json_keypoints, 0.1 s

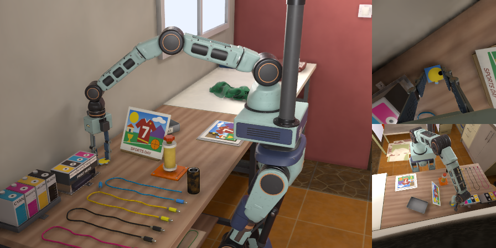R 625 238 25, 0 0 -100, -31 -95 0, 47. Base. Camera -315 1530 795, 37 -85 -37, -92 -40 -1
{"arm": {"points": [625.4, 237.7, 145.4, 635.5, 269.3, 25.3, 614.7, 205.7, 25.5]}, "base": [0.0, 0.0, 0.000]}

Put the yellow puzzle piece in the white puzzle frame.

{"arm": {"points": [625.4, 237.7, 150.4, 634.7, 267.1, 30.3, 615.4, 207.9, 30.4]}, "base": [-0.1, 0.1, 0.000]}
